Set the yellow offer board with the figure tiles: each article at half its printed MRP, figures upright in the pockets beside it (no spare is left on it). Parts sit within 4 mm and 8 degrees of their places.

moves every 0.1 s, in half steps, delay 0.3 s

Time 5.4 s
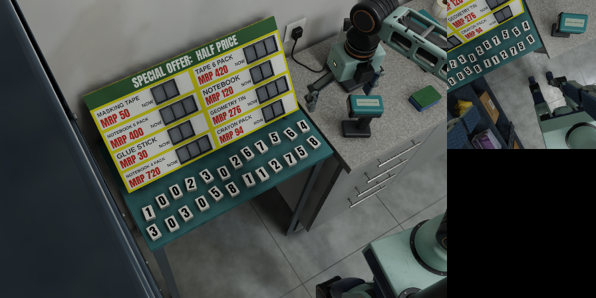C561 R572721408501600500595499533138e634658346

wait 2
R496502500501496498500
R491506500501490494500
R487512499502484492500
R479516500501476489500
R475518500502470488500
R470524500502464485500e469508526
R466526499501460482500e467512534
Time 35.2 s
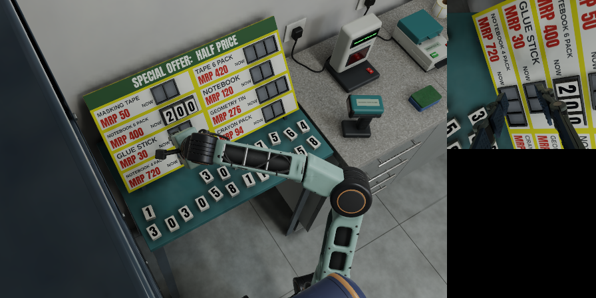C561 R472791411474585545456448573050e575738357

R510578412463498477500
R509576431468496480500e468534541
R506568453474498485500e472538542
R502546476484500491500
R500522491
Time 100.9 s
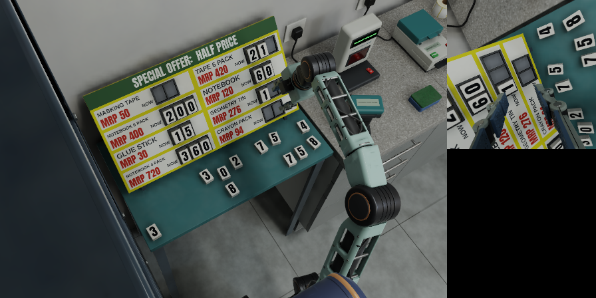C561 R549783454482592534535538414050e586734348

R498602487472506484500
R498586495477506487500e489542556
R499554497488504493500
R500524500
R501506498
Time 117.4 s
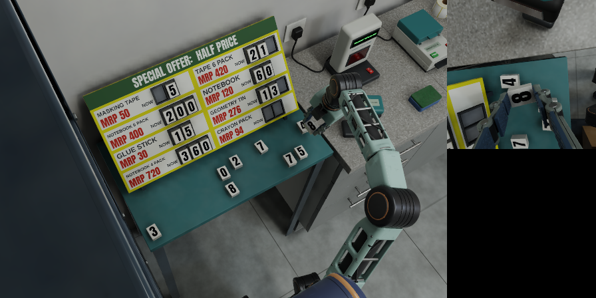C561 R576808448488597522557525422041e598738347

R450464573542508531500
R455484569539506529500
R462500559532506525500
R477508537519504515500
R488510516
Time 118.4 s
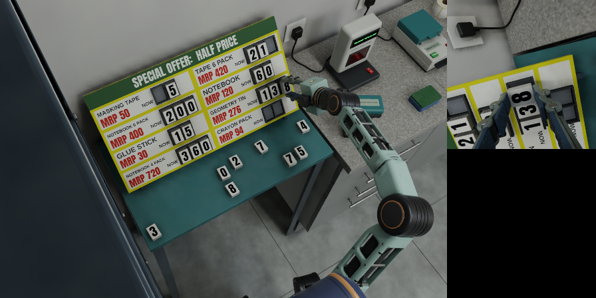C561 R558797474463564567532577444041e605738342

R492514514
R491514516
R491510511
R496506507
R498504503498500499510
R499502502498500499509
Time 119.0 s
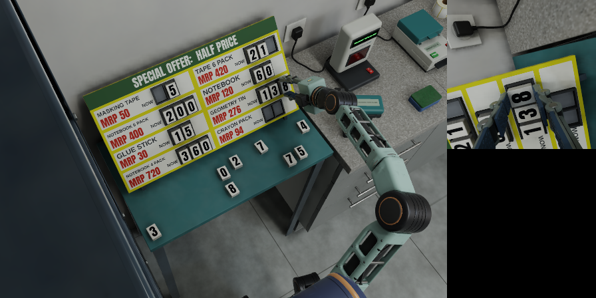C561 R557799476462564567532577444041e604739345

R499502502
hold
hold
hold
hold
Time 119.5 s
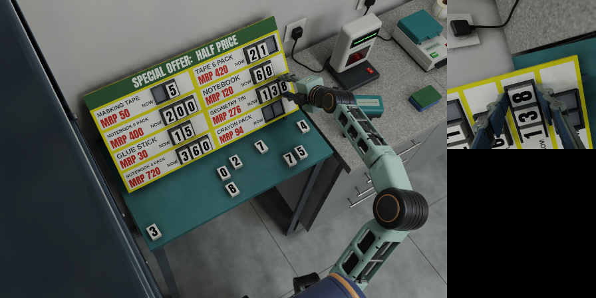C561 R556801477463565566532576444050e604740347

hold
R507488488
R514478476498500499500
R523484467486500492500
R528498463471500486500
R531516460461502480500e473498519
R536532461455504477500
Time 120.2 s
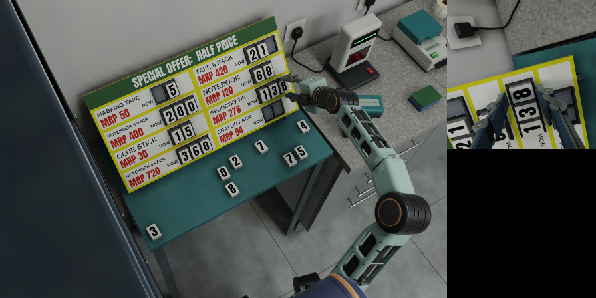C561 R559798473463566565533575442050e604738344

R537544463454504476500
R534548464455502475500
R532556467453502474500
R528560474455504475500
R521558482458504477500
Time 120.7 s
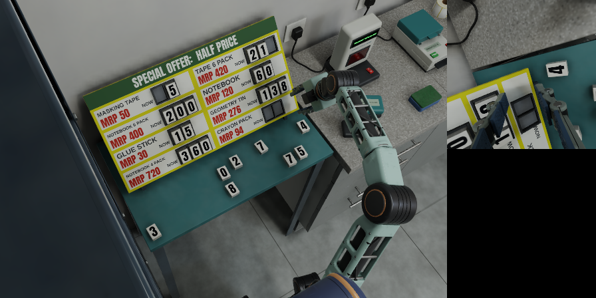C561 R568805463480591536543541419050e597739349

R514550487467502481500
R506538494479502488500
R501522498
R500508500
R500502500
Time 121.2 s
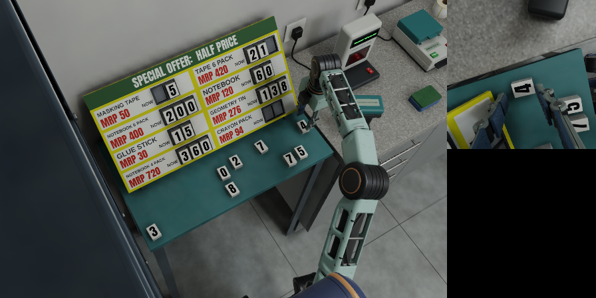C561 R574819458499600501545502411050e589751369

hold
R500500500
R500502500
R500510500
R500520500
R501522498
R500520500
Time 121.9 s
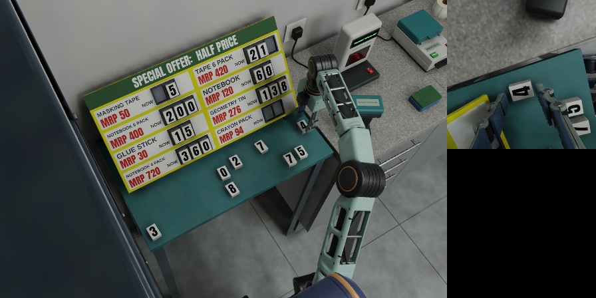C561 R574821457500600500544500410050e588753371

R500512500
R500508500500500500482
hold
R500502500
R500502500
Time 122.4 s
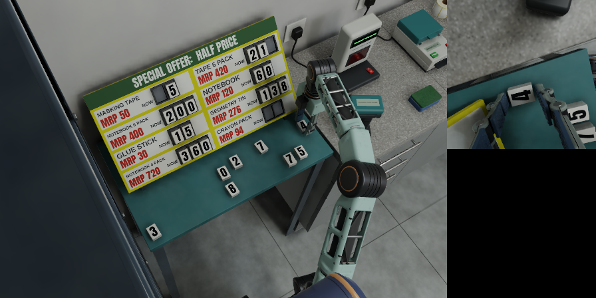C561 R574826457500600499544500410050e589753371

hold
hold
R500480500e503500499
R498458499503500502500e504492493
R491450495514500508500
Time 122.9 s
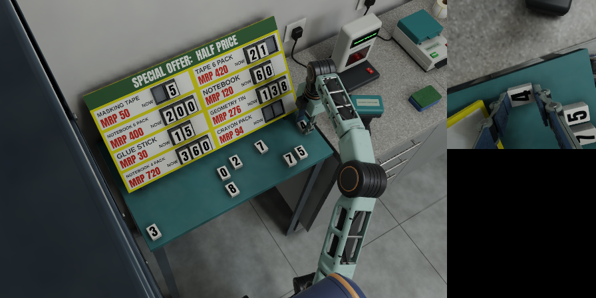C561 R574826457500600500544500410041e589753371

R480458491528498516500
R464460487538496522500
R453464485544496524500
R446470486545496525500
R443474487544496527500e510454400
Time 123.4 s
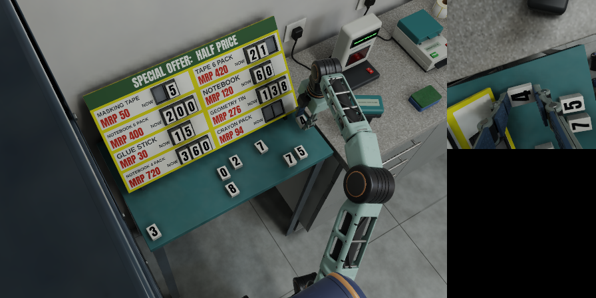C561 R572817457494599511545512411041e592746363

R440482489544496524500e511468415
R442488493544498524500
R449498501540498522500
R461506508533498519500
R476508510519498511500
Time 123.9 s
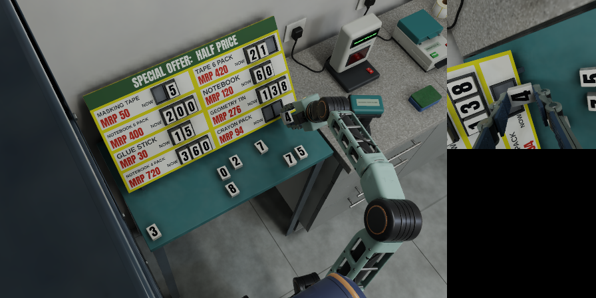C561 R559810453474585545541552425041e595731335

R489508508
hold
R499502502
hold
hold
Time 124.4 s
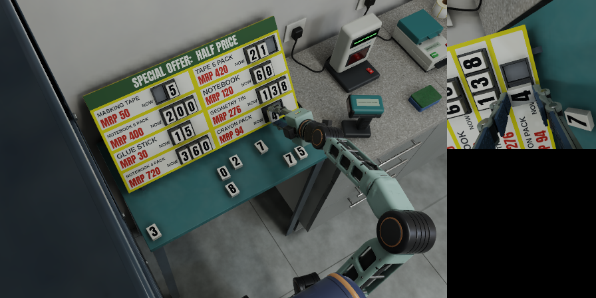C561 R548810454462564566532576444041e600732331

R496506507
R490510513
R489512515498502499500
R494512510
R496508507
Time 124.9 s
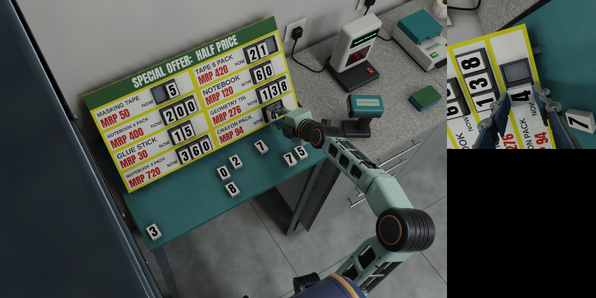C561 R547812456462565566532576444041e600732332

R500504504502500501510
R499500502502500501509
R499500502
hold
hold
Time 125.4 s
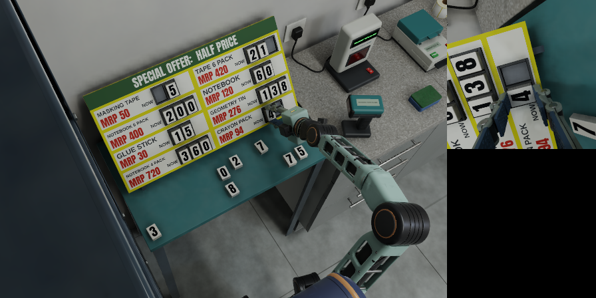C561 R546814458463565566532576443044e599733335

hold
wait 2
R507490488
R511478476497500498500
R508478470487498490500
R494490467473496483500
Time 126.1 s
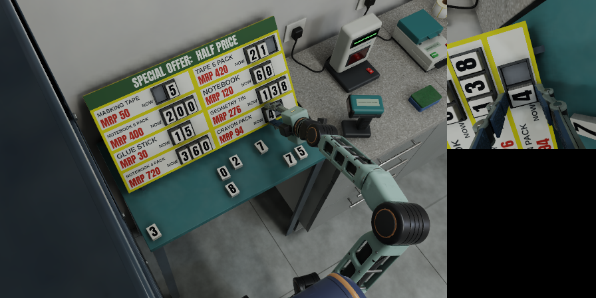C561 R546814458463565567532576444050e599733336

R484498463463496477500
R478504458458496472500
R475512459457496471500
R474518460457496471500
R474524465456494473500e485532583
